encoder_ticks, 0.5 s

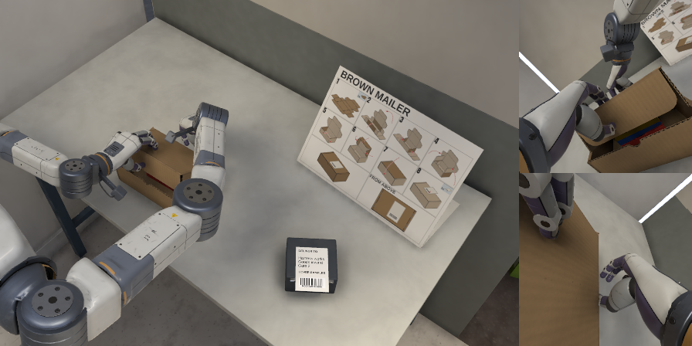R joints 74 0 -91 40 103 -46 -39, 667 90 67, 0 0 -100, 36 93 0, 34, tips 16 22 124, 24 72 126, 6 71 125, -10 40 66, -22 39 59. L joints 47 40 -81 126 -20 -87 87, 527 114 141, 57 4 -82, -82 -6 -57, 40, tips 15 -20 123, 23 -74 125, 6 -75 124, -10 -41 61, -21 -40 56. Torso joints 727. Base. Camera -1 -675 1219, 48 38 -79, 63 -78 0
2891,2045,1018,2500,3222,1522,1600,34,16,22,124,24,72,126,6,71,125,-10,40,66,-22,39,59,2578,2505,1123,3477,1823,1056,3033,40,15,-20,123,23,-74,125,6,-75,124,-10,-41,61,-21,-40,56,727,0,0,2048

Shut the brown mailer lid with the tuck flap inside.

2890,2046,1016,2503,3220,1524,1605,36,18,20,125,24,72,126,6,71,125,-10,40,66,-21,39,59,2532,2502,1082,3451,1689,1065,3082,25,15,-24,124,23,-70,124,6,-71,124,-10,-41,61,-21,-40,57,726,0,0,2048
